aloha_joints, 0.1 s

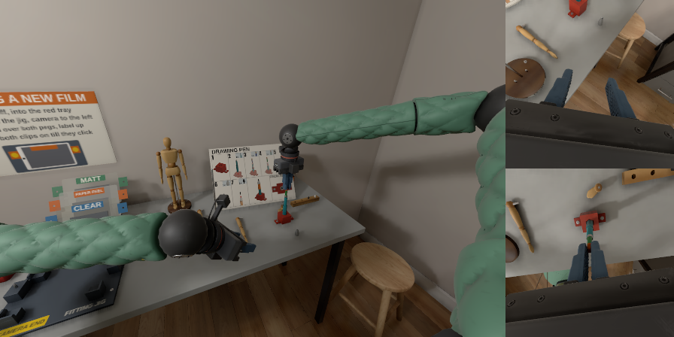R joints -38 119 33 112 108 -74 37, 684 -449 176, 0 0 -100, 0 -100 0, 6. L joints 87 26 -88 136 -128 58 51, 504 -182 157, 28 -69 -67, -93 -37 0, 51. Torso joints 542. Camera 145 -43 555, 82 -39 -41, -42 -91 0
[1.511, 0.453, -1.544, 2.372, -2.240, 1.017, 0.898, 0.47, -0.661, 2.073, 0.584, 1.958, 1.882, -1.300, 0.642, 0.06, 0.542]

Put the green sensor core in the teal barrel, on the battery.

[1.511, 0.453, -1.544, 2.372, -2.239, 1.017, 0.898, 0.47, -0.684, 2.073, 0.572, 1.964, 1.863, -1.269, 0.649, 0.00, 0.542]
